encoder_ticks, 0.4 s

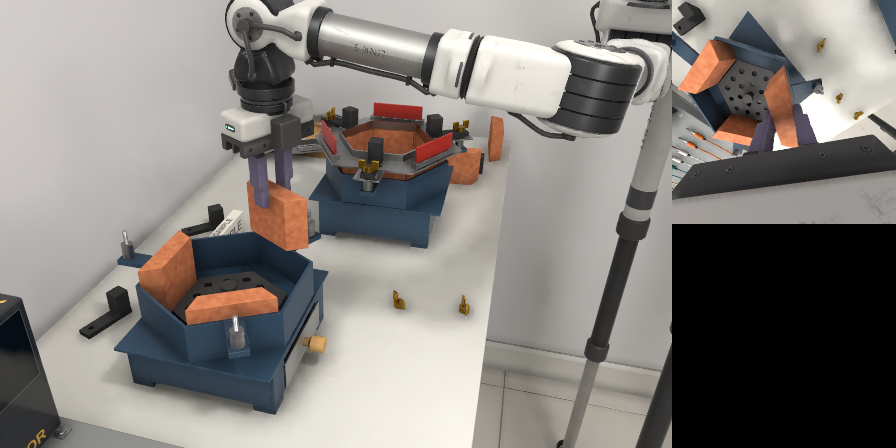R joints -70 98 83 83 82 98 26, 750 269 996, 0 0 -100, -64 -77 0, 26. Torso joints 629. Base. Camera 582 986 1369, 10 -86 -50, -99 -11 0
1255,3166,2992,2989,2985,3162,2340,26,629,0,0,2048

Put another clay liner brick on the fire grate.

1253,3159,2999,2992,2992,3154,2340,0,629,0,0,2048
